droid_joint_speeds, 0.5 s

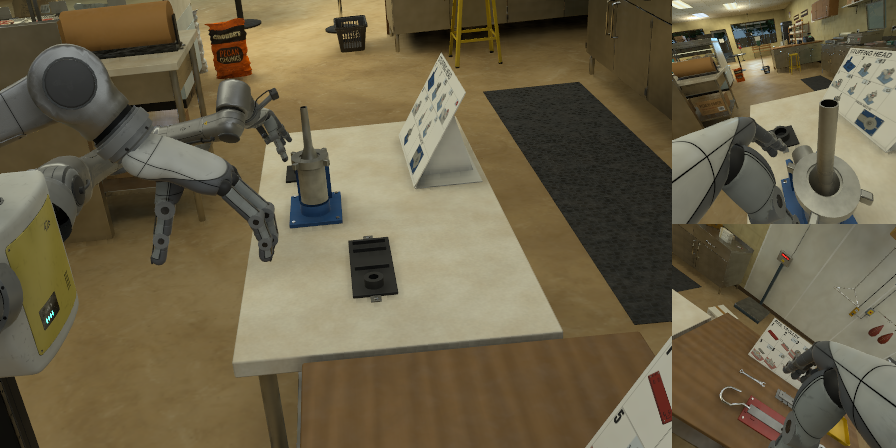R joints 0 134 28 98 123 -71 27, 523 -425 1390, 0 0 -100, 100 0 0, 104, tips 9 -10 133, 25 112 135, 7 113 135, -11 113 131. L joints 1 80 11 116 40 -100 118, 514 676 1083, 43 4 -90, 8 -100 0, 101, tips 9 9 133, 25 -109 136, 6 -109 135, -11 -43 72. Torso joints 709. Base. Camera 695 -1200 1794, -4 89 -45, 100 -1 -10

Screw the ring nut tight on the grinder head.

[0.00, 0.00, 0.00, 0.00, 0.00, 0.00, 0.00, 0.00, 0.000, 0.000, 0.000, 0.000, 0.000, 0.000, 0.000, 0.000, 0.000, 0.000, 0.000, 0.000, 0.37, 0.00, -0.38, -0.22, -0.03, 0.06, 0.00, 0.00, 0.000, 0.000, 0.000, 0.000, 0.000, 0.000, 0.000, 0.000, 0.000, 0.000, 0.000, 0.000, 0.000, 0.000, 0.000, 0.000]
